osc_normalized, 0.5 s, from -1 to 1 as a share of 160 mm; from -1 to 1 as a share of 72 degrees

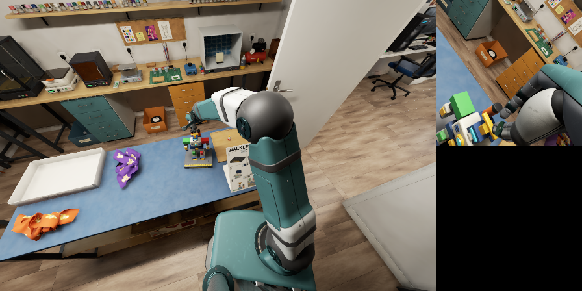R 537 387 1095, 0 -1 -100, 79 62 0, 2, tips 15 33 124, 16 57 126, 6 44 74. Base. Head 7 53. Camera 13 183 1686, 59 8 -80, 13 -99 0

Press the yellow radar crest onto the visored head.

[0.002, 0.004, -0.011, 0.000, -0.003, 0.002, 1.00, 0.000, 0.040, 0.000, 0.000, -0.011, -0.006, 0.000, 0.000, 0.000, 0.000, 0.000, 0.000, 0.000, 0.000]
